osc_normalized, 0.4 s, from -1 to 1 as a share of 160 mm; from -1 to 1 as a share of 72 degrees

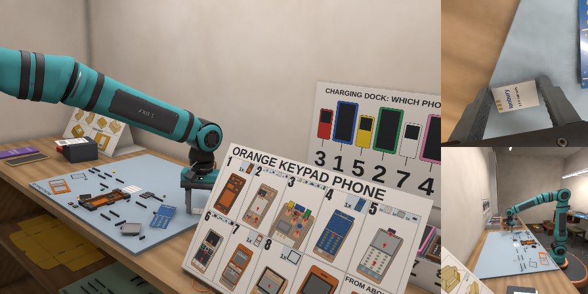R 612 -176 27, 0 0 -100, -54 84 0, 56. Base. Camera -113 -776 496, 77 57 -28, 61 -79 5

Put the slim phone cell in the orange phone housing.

[0.001, 0.002, -0.002, 0.000, 0.000, 0.000, 0.12, 0.000, 0.000, 0.000]
